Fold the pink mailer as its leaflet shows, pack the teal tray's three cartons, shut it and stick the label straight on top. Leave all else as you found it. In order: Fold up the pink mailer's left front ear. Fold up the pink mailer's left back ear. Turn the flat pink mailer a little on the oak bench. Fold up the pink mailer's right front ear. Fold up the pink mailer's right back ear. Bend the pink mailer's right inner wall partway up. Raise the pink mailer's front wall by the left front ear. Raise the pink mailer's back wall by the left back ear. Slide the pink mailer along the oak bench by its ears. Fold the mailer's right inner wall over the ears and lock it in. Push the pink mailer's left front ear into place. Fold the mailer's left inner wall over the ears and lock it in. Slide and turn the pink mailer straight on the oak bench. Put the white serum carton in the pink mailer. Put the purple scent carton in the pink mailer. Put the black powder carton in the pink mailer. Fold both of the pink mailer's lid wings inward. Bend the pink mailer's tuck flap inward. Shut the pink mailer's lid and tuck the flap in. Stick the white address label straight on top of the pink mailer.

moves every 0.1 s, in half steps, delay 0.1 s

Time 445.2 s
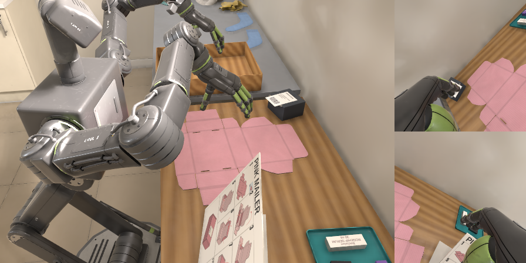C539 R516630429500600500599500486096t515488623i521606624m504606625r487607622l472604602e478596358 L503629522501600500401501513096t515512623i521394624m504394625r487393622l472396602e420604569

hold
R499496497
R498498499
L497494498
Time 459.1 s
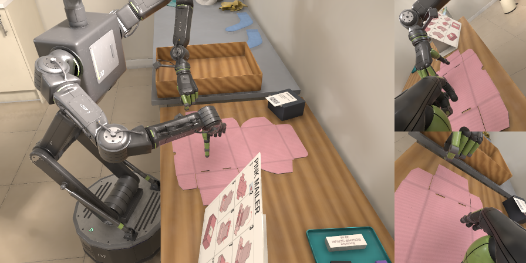C539 R507705479500600500522500598096t515488623i521606624m504606625r487607622l472604602e437654424 L484695528503599486478514596029t516484607i516423608m506456574r490460566l479461560e482595607

L530410486
L526424488
L519442493
L508466495
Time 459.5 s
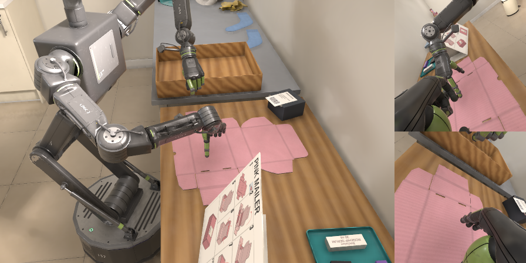C539 R507705479500600500522500598096t515488623i521606624m504606625r487607622l472604602e437654424 L490677526503599486478514596029t516484607i516423608m506456574r490460566l479461560e473581608

hold
hold
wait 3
L499500502
hold
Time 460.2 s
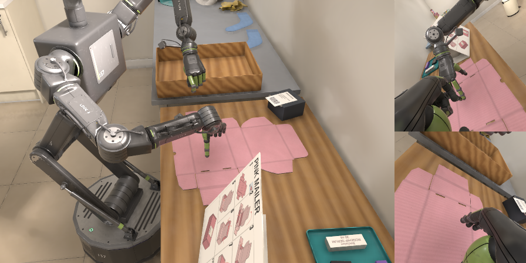C539 R507705479500600500522500598096t515488623i521606624m504606625r487607622l472604602e437654424 L491675525503599486478514596029t516484607i516423608m506456574r490460566l479461560e471579608

L499498502
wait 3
L499496502
L505494508499498497500
L515492517498496496500
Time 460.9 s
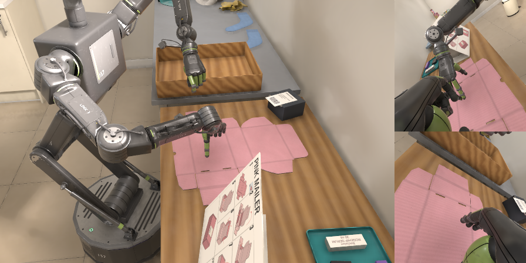C539 R507705479500600500522500598096t515488623i521606624m504606625r487607622l472604602e437654424 L491675526503599486478514596029t516484607i516423608m506456574r490460566l479461560e471579609

L525488525496492495500
L531484534497488493500
L535480541496486491500
L540478549495484490500
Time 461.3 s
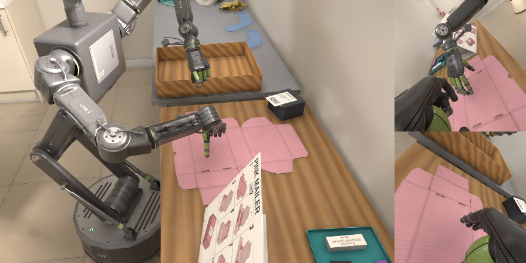C539 R507705479500600500522500598096t515488623i521606624m504606625r487607622l472604602e437654424 L497672531508598485473517595029t516484607i516423608m506456574r490460566l479461560e468579614

L542478557493482489500
L542478564492478490500
L541478571490478489500
L537482573490478489500
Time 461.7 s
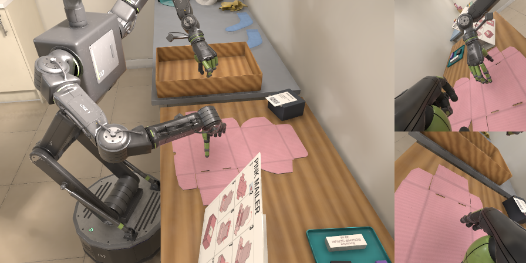C539 R507705479500600500522500598096t515488623i521606624m504606625r487607622l472604602e437654424 L507668543518597481461525589029t516484607i516423608m506456574r490460566l479461560e461581626

L532488572489478491500e455546568
L525496570486476491500e455558568
L520504569483476494500e451574571
L513514555482480495500e457582560
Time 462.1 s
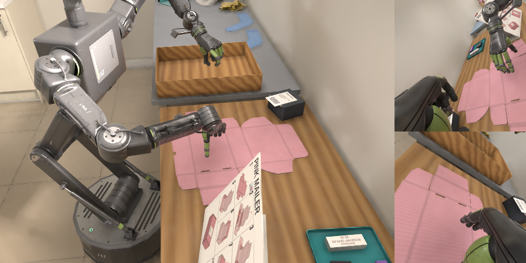C539 R507705479500600500522500598096t515488623i521606624m504606625r487607622l472604602e437654424 L515665559528593476449536578029t516484607i516423608m506456574r490460566l479461560e450591641

L506520539483484497500e465586549
L502522523484484499500e471588538
L501522510486484500500e477584528
L501518498489486503500e486576519
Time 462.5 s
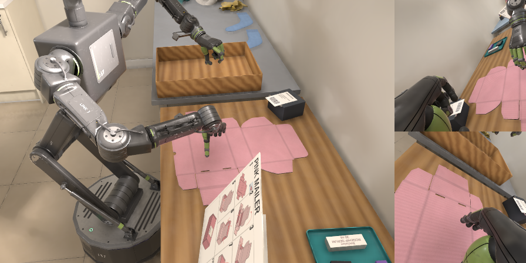C539 R507705479500600500522500598096t515488623i521606624m504606625r487607622l472604602e437654424 L517669568534588467440547564029t516484607i516423608m506456574r490460566l479461560e442609653

L499512490492490505500e497560508
L497510482494492506500e504554505
L492512471496496507500
L487514461496502510500e518556495
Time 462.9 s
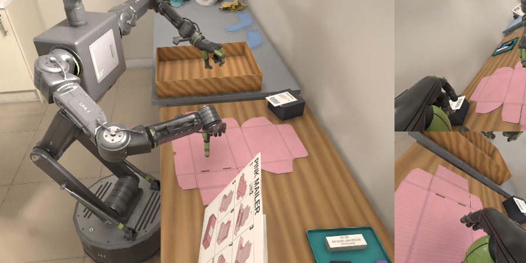C539 R507705479500600500522500598096t515488623i521606624m504606625r487607622l472604602e437654424 L518673566534587464433549555029t516484607i516423608m506456574r490460566l479461560e441624655

L483512452499506509500e527550487
L478508441500510507500e531546484
L471506437502514508500e537538479
L467506436506518509500e541530476
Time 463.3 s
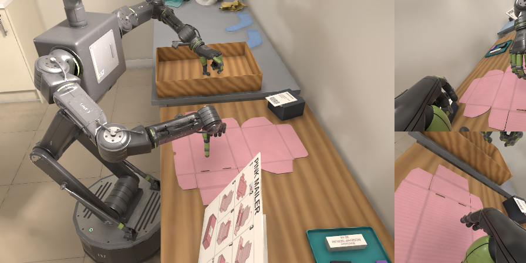C539 R507705479500600500522500598096t515488623i521606624m504606625r487607622l472604602e437654424 L514677556526588461432545557029t516484607i516423608m506456574r490460566l479461560e446635653

L464502437507522507500e543524473
L461502438508524505500e546512472
L458502443511526505500e547506470
L456500446512526503500e545504469
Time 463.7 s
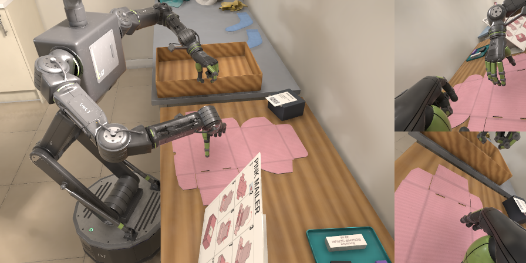C539 R507705479500600500522500598096t515488623i521606624m504606625r487607622l472604602e437654424 L507678542515592463439538570029t516484607i516423608m506456574r490460566l479461560e455640647

L456498453513526501500e543498470
L456498461513526501500e540490471
L459500467514526500500e537490471
L462500474514524500500e533488474
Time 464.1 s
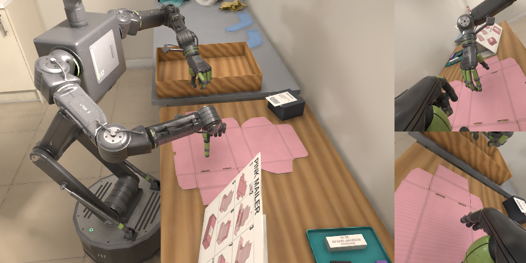C539 R507705479500600500522500598096t515488623i521606624m504606625r487607622l472604602e437654424 L497679532507595470454529584029t516484607i516423608m506456574r490460566l479461560e464640641

L466500479514520500500e530488474
L470500484513518499500e526486478
L474500488511518497500e521484482
L478500493510514499500e518482483
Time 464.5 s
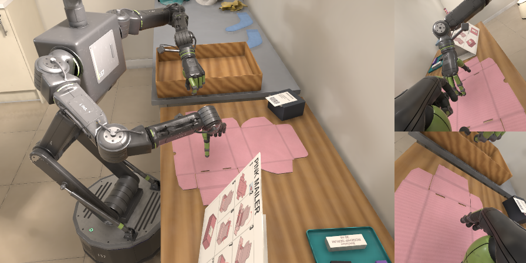C539 R507705479500600500522500598096t515488623i521606624m504606625r487607622l472604602e437654424 L490680528503598480469520593029t516484607i516423608m506456574r490460566l479461560e471637635

L482500495508510498500
L486498496506508499500
L492498497503506499500
hold
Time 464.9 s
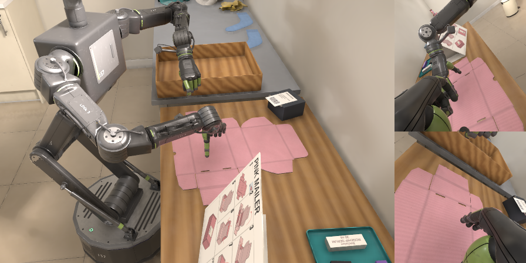C539 R507705479500600500522500598096t515488623i521606624m504606625r487607622l472604602e437654424 L486680527503599486477514596029t516484607i516423608m506456574r490460566l479461560e474634633

hold
L492520502
L483546504
L480568506
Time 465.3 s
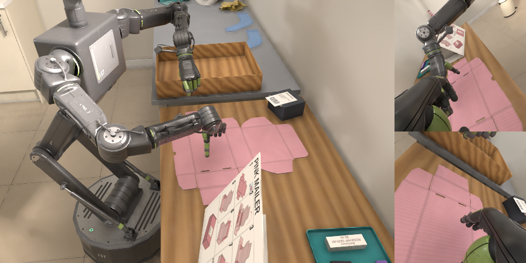C539 R507705479500600500522500598096t515488623i521606624m504606625r487607622l472604602e437654424 L486682527503599486478514597029t516484607i516423608m506456574r490460566l479461560e474635633

L477580507500498500500
L477584507
L478582505e491534499
L481568504
